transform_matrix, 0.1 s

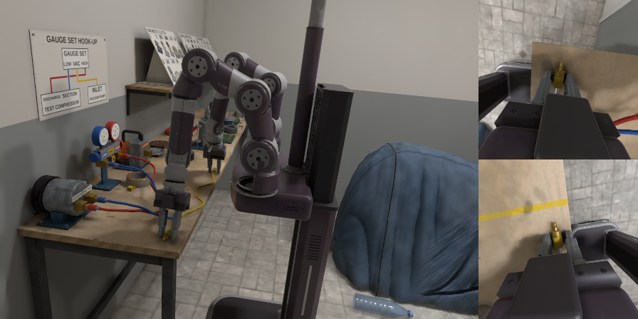R 277 -309 815, 0 -25 -97, -100 -1 0, 30. L 302 261 817, 2 31 -95, 100 -6 0, 30. Base. Camera 27 1092 1347, 9 -94 -32, -99 -13 8
right matrix: 0.010 -1.000 -0.001 0.277 -0.968 -0.009 -0.249 -0.309 0.249 0.004 -0.968 0.815; gripper: 0.030
left matrix: 0.057 0.998 0.020 0.302 0.950 -0.060 0.308 0.261 0.308 0.001 -0.951 0.817; gripper: 0.030
base: 0.000 0.000 0.000

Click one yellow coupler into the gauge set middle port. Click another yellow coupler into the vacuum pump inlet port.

right matrix: 0.012 -1.000 0.000 0.277 -0.968 -0.012 -0.250 -0.308 0.250 0.003 -0.968 0.815; gripper: 0.000
left matrix: 0.057 0.998 0.019 0.302 0.950 -0.060 0.308 0.261 0.308 0.001 -0.951 0.817; gripper: 0.001
